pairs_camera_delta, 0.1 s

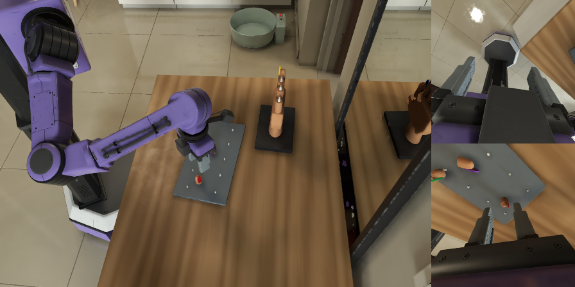R -43 45 930, 6 58 81, 59 63 -50, 36. L -186 -582 1065, 6 59 81, 40 73 -56, 94. Base. Camera 1716, -6 -59 -81

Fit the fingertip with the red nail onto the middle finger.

R: position x=-7 y=+22 z=+18 rotation rx=-0.2 ry=+2.9 rz=+4.1 | L: position x=+0 y=+0 z=+0 | base forward=+0 left=+0 turn_left=+0.0
